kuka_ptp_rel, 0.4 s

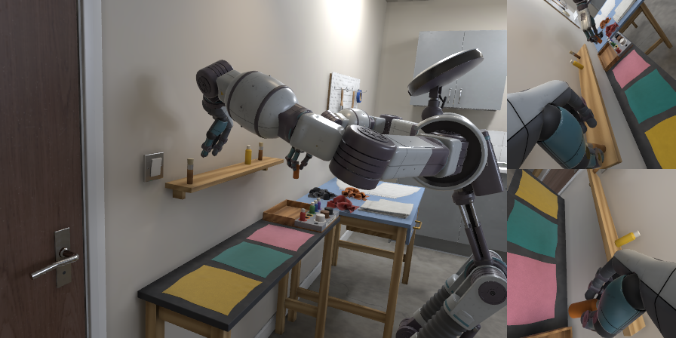R joints 117 59 -90 126 66 -60 13, 656 -154 1117, 29 -21 -93, 58 81 0, 19, tips 22 38 153, 30 78 154, 6 78 155. L joints 117 75 -74 86 118 -79 -74, 706 518 1256, 36 6 -93, -16 99 0, 38, tips 21 -28 154, 30 -87 155, 6 -87 155. Torso joints 486. Base. Camera 51 1520 1437, 44 -88 -19, -89 -46 6

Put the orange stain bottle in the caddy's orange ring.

R: PTP_REL {A1 -3.43, A2 1.53, A3 -0.97, A4 2.25, A5 -10.40, A6 -6.32, A7 15.01}
R: GRIP(4.8)
L: PTP_REL {A1 -0.02, A2 -0.03, A3 -0.01, A4 -0.07, A5 0.00, A6 0.00, A7 -0.03}
L: GRIP(38.3)
